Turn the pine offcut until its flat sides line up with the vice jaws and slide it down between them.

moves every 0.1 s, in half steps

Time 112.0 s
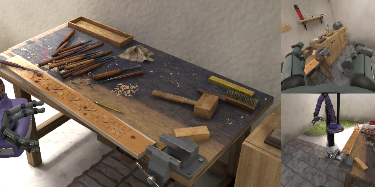C535 R421707505600507504502526404126t518426647i518574647m482574647r482426647e358634549

hold
R506500501
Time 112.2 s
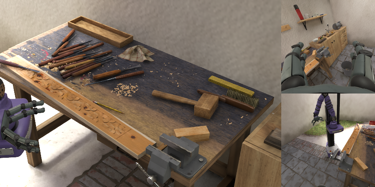C535 R421707505600507504502526404126t518426647i518574647m482574647r482426647e358634549

R515500505
R533500509
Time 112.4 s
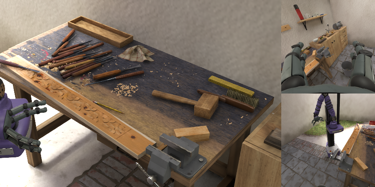C535 R422707506600507504502526404126t518426647i518574647m482574647r482426647e359634549

R551502515499500502500
R569506522499498504500
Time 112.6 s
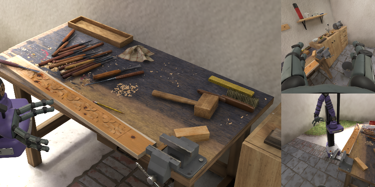C535 R430708508600508505502526403126t518426647i518574647m482574647r482426647e360634550

R582508534498498507500
R590512540496498509500
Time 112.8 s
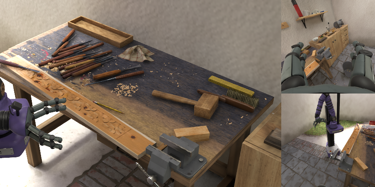C535 R439709512599511506503525403126t518426647i518574647m482574647r482426647e363633552

R591514546495496512500
R588518549493496514500t500506500i500494500m500494500r500506500
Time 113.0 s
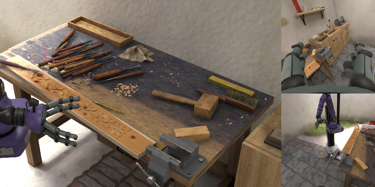C535 R450711517598516507503523403126t518426647i518573647m482573647r482427647e366633554

R585520554492496516500t500512500i500489500m500489500r500511500
R583522556492494518500t500511500i500489500m500489500r500511500
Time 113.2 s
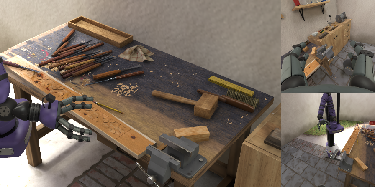C535 R459714523597522508504520402114t518435647i518565647m482565647r482435647e369632556

R583522556492494518500t500509499i500489499m500489499r500511499
R581524557492496518500t500506500i500489500m500489500r500511500
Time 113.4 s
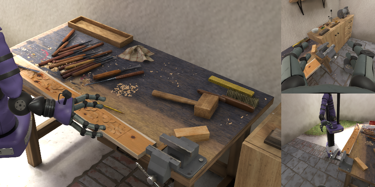C535 R468717529595529510505518402102t518441647i518558647m482558647r482442647e371632558

R578526559492496518500t500505500i500489500m500489500r500511500
R578528559492494518500t500505500i500490500m500490500r500510500
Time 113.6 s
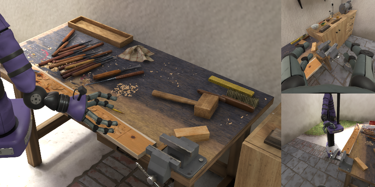C535 R477720536593536511506515401092t518444647i518552647m482552647r482448647e374633558

R579530561492494518500t500507500i500496500m500496500r500504500e533510482
R577530562492494518500t500508500i500496500m500496500r500504500
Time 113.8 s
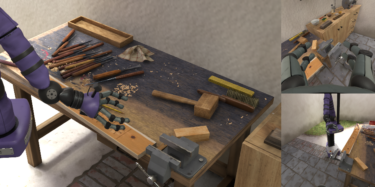C535 R484723541590541512507513401086t518447647i518549647m482549647r482451647e378634556

R574530560494494516500t500498500i500497500m500497500r500503500
R575532562494494516500t500501501i500490500m500490500r500510500
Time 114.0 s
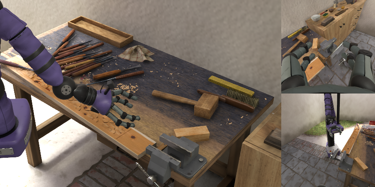C535 R494727550586549513509511401083t518448647i518547647m482547647r482454647e383635554

R575534562492496518500t500502500i500499500m500499500r500501500
R573536563492496518500i500498500m500498500r500502500
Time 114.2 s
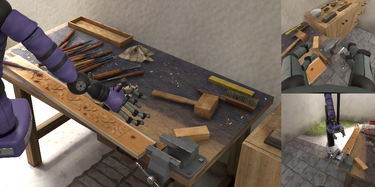C535 R502731557582555513510508401077t518451647i518543647m482543647r482457647e390638553

R571538565492494516500t500504499i500504500m500504500r500496500
R571538563492494516500
